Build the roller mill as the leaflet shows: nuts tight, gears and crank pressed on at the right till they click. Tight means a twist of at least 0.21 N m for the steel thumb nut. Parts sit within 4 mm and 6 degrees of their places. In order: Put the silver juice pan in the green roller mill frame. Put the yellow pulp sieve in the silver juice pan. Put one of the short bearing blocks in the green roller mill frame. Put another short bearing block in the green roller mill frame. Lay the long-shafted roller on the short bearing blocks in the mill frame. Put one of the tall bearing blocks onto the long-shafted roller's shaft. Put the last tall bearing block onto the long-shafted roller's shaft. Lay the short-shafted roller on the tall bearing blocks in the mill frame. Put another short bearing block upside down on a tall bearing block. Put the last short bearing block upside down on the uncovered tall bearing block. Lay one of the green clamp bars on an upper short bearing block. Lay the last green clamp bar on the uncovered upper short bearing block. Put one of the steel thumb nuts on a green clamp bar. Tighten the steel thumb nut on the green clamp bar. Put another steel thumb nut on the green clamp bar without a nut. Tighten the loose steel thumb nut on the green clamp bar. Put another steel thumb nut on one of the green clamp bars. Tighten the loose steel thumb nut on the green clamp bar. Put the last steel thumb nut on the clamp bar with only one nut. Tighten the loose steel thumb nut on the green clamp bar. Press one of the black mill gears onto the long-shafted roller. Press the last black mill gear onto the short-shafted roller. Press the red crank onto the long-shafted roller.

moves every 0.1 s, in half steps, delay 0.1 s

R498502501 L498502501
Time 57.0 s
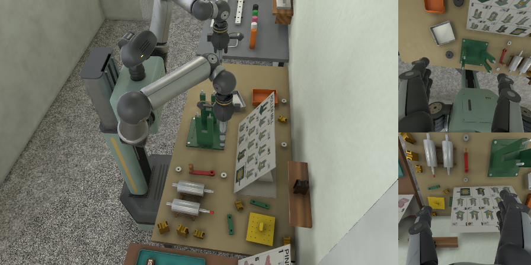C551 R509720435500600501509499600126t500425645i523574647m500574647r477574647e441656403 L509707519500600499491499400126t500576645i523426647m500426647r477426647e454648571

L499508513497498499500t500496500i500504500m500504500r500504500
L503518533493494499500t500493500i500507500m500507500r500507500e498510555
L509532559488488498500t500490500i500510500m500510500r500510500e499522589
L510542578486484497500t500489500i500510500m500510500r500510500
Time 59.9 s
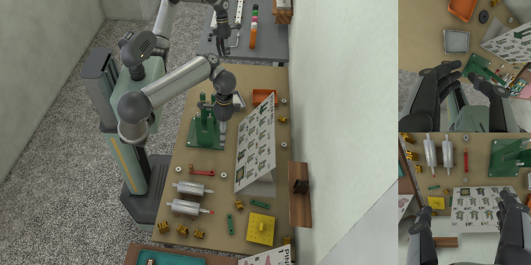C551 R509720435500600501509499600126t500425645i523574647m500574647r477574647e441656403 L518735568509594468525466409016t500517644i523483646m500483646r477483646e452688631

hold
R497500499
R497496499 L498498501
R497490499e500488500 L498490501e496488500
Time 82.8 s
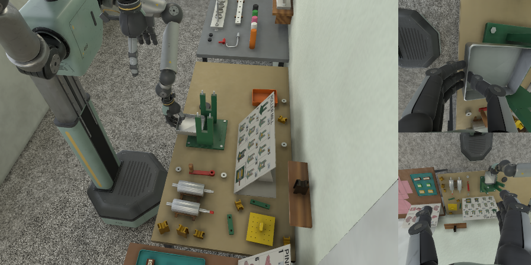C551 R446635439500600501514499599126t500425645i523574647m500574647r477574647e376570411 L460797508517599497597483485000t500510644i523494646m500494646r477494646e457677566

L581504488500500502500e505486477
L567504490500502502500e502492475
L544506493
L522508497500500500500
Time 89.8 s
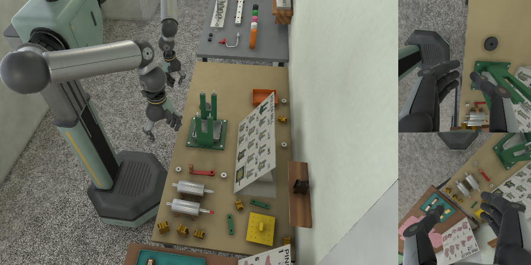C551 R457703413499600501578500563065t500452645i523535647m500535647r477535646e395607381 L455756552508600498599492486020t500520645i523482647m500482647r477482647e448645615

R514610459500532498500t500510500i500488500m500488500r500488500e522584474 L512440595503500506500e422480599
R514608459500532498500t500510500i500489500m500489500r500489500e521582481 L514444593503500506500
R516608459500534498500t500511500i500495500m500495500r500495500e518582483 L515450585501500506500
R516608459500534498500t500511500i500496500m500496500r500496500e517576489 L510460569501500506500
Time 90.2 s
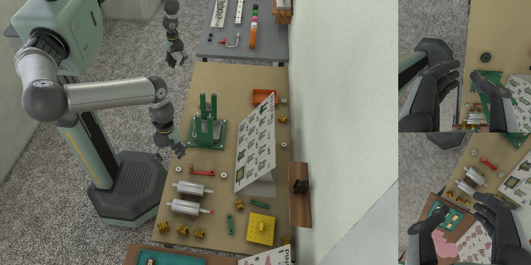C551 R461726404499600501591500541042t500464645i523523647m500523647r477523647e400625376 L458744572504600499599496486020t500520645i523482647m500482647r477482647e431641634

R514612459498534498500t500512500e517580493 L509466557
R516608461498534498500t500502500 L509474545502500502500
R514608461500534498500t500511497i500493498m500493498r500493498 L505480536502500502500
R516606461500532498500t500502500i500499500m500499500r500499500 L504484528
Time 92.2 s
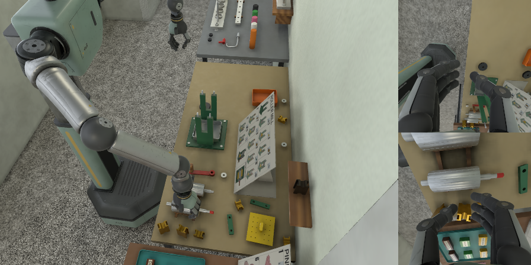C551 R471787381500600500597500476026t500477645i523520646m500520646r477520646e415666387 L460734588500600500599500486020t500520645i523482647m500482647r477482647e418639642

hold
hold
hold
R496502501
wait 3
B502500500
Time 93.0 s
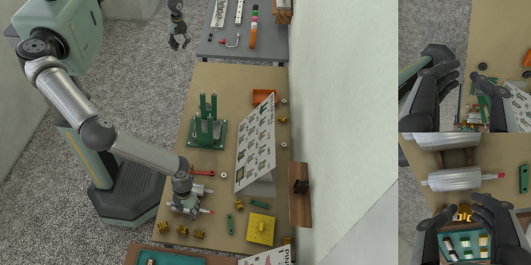C551 R470787381500600500597500476026t500477645i523520646m500520646r477520646e415666387 L460734588500600500599500486020t500520645i523482647m500482647r477482647e418639642

B507500500
B514500500
B522500500
B530500500
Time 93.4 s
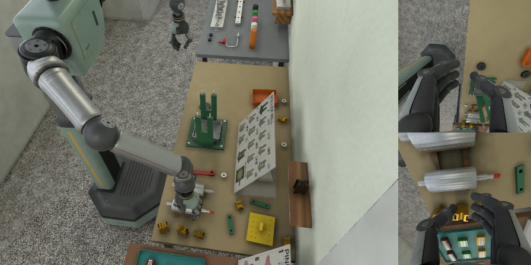C551 R475787381500600500597500476026t500477645i523520646m500520646r477520646e420666386 L465734587501600499599499486020t500520645i523482647m500482647r477482647e424639641

B536501500
B541501500
B546501500
B549500501
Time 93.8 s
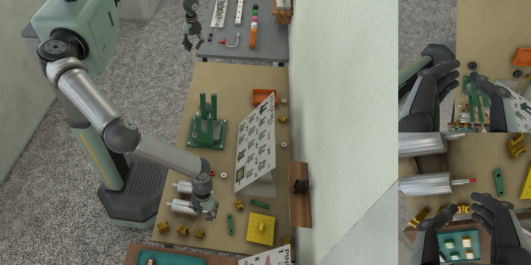C551 R493787378500600500597500476026t500477645i523520646m500520646r477520646e438666384 L483734585500600500599500486020t500520645i523482647m500482647r477482647e441639639

B552500501
B553500500
B554501500
B552501500
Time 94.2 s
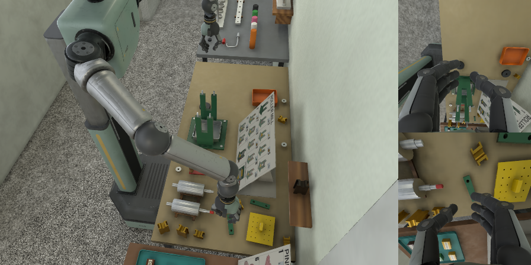C551 R516787375500600500597500476026t500477645i523520646m500520646r477520646e461666381 L506734582500600500599500486020t500520645i523482647m500482647r477482647e464639636

B551501500
B547500500
B544500500
B538500500
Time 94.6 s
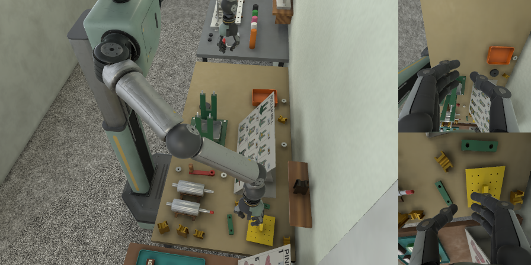C551 R537787372499600500597500476026t500477645i523520646m500520646r477520646e481665378 L527734579500600500599500486020t500520645i523482647m500482647r477482647e485639633

B533500500
B526500501
B519501501
B511501500
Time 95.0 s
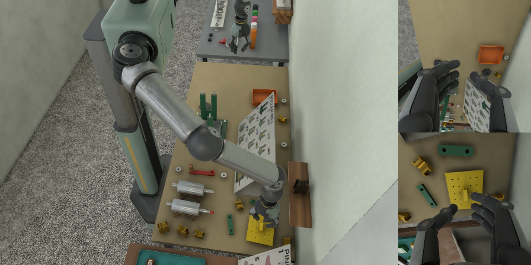C551 R549787371499600500597500476026t500477645i523520646m500520646r477520646e493665376 L539734577500600500599500486020t500520645i523482647m500482647r477482647e496639632

L496500501500500500500
hold
hold
hold
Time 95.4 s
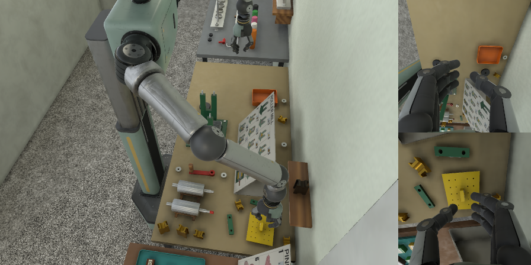C551 R549787371500600500597500476026t500477645i523520646m500520646r477520646e494665376 L539734577500600500599500486020t500520645i523482647m500482647r477482647e497639632

hold
R500502500
hold
hold
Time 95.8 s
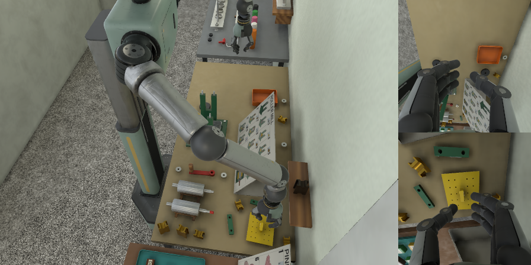C551 R550787371500600500597500476026t500477645i523520646m500520646r477520646e494666376 L540734577500600500599500486020t500520645i523482647m500482647r477482647e498639631

R485508496
R477518493500502500500
R479528495
R490530499
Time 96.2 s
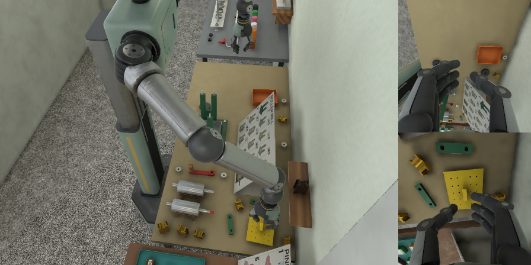C551 R547790370499600500597500475026t500477645i523520646m500520646r477520646e493667375 L539734577500600500599500486020t500520645i523482647m500482647r477482647e497639631

R496530501
R498526502
R500520500
R498514500
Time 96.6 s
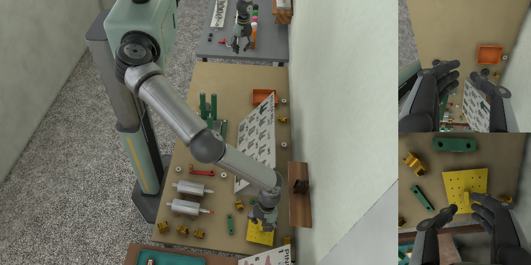C551 R546796370499600500597501475026t500477645i523520646m500520646r477520646e494671378 L539734577500600500599500486020t500520645i523482647m500482647r477482647e497639631

R498508500
hold
hold
hold
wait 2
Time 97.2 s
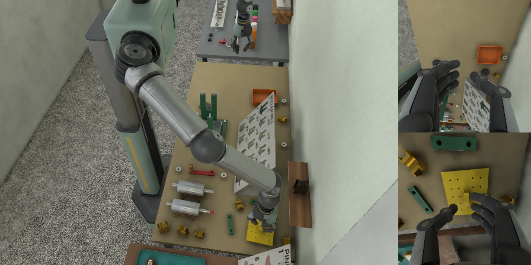C551 R546797370499600500597500475026t500477645i523520646m500520646r477520646e494672378 L539734577500600500599500486020t500520645i523482647m500482647r477482647e498639631

hold
R504514501
R508526501502498498500
R504532501
R502530500
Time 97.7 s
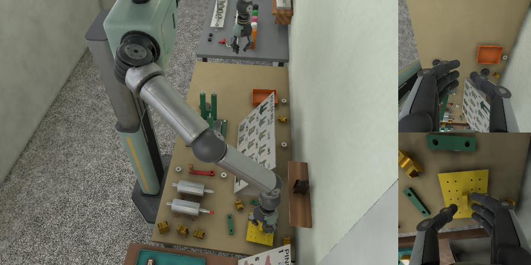C551 R548801370500600500597500476026t500477645i523520646m500520646r477520646e495676381 L539734577500600500599500486020t500520645i523482647m500482647r477482647e498639631

R500532500
R500528500
R498516500
R498506500
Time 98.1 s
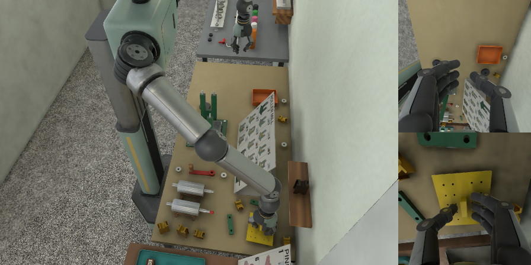C551 R548807370500600501597500476026t500477645i523520646m500520646r477520646e496681386 L539734577500600500599500486020t500520645i523482647m500482647r477482647e497639631

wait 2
Rt500502500i500499501m500499501r500499501
Rt500506500i500496501m500496501r500496501
hold
Rt500506500i500494500m500494500r500494500
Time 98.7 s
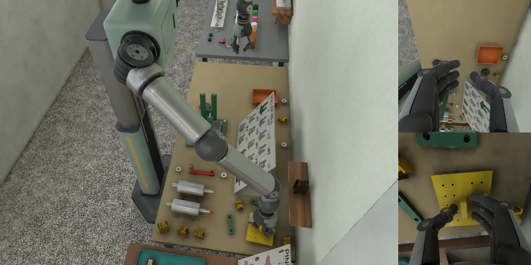C551 R548807370500600500597500476021t500480645i523519647m500519647r477519647e496681386 L539734577500600500599500486020t500520645i523482647m500482647r477482647e497639631

Rt500506500i500494500m500494500r500494500
Rt500506500i500494500m500494500r500494500
Rt500506500i500494500m500494500r500494500
Rt500501499i500494499m500498499r500494499
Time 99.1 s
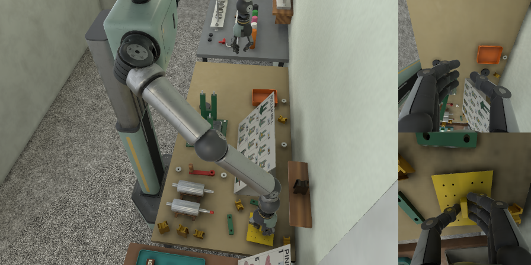C551 R548807370500600500597500476010t500486645i523512647m500513647r477512647e496681386 L539734577500600500599500486020t500520645i523482647m500482647r477482647e497639631

Rt500500499i500498499r500494499
Rt500504498i500498499m500496498r500498499
Rt500509497i500497499m500495499r500498499
Rt500513495i500495498m500494498r500497498
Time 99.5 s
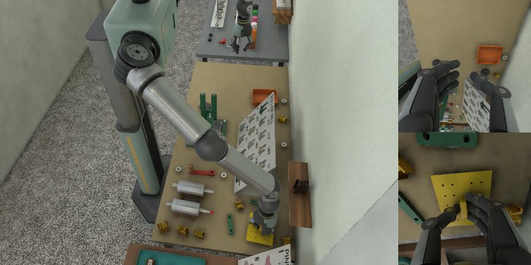C551 R548807370500600500597500476008t500486645i523510647m500512647r477509647e496681386 L539734577500600500599500486020t500520645i523482647m500482647r477482647e498639631

Rt500513495i500494498m500494498r500496498
R498496500m500493498
R498476500
R498450500
R496422501500498500500e487428451
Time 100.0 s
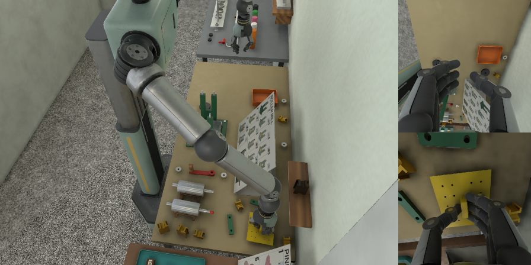C551 R548803370501600500597500476007t500487645i523510647m500512647r477509647e495676381 L540734577500600500599500486020t500520645i523482647m500482647r477482647e498639631

R490402503500492500500e480414444
R472396514500478502500e467414442
R453402525500464502500e449420443
R437410536500456502500e435436445
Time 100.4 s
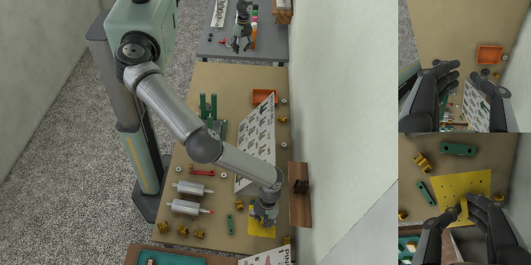C551 R544782372501600500599499488007t500487645i523510647m500512648r477509647e487658368 L539734577500600500599500486020t500520645i523482647m500482647r477482647e497639631

R424420544500454502500e428454450
R419430552502454502500
R422436560502454502500
R430440573500456502500m500492497
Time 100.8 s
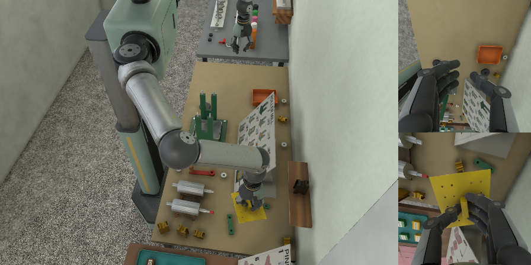C551 R528765382501600500598499522007t500487645i523510647m500512648r477509647e471649359 L539734577500600500599500486020t500520645i523482647m500482647r477482647e497639631

R442444583500456502500
R456448596500454502500
R467452604500454502500e532478513 Le500502500
R480456608500456502500e558476526
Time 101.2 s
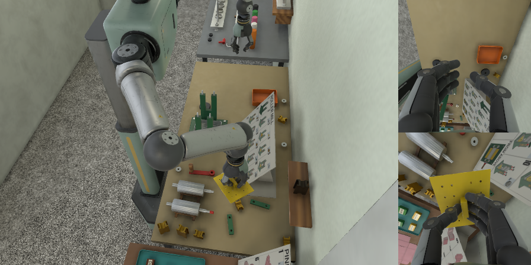C551 R517752401501600500584499554007t500487645i523510647m500512647r477509647e471645359 L539734577500600500599500486020t500520645i523482647m500482647r477482647e498639631

R488460611500456502500e574474536
R494462612500456502500
R498464611500456502500e592472561
R500466611502456502500e589468570
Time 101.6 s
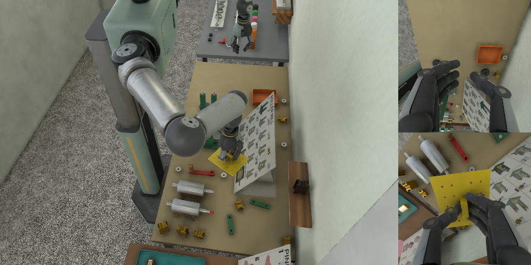C551 R515743425500600499562500579007t500487645i523510647m500512647r477509647e489639369 L539734577500600500599500486020t500520645i523482647m500482647r477482647e498639631

R498468607502458502500e582470573
R497472591500464500500e569476573
R499476577500468500500e556480564
R499482561502476500500e538486551
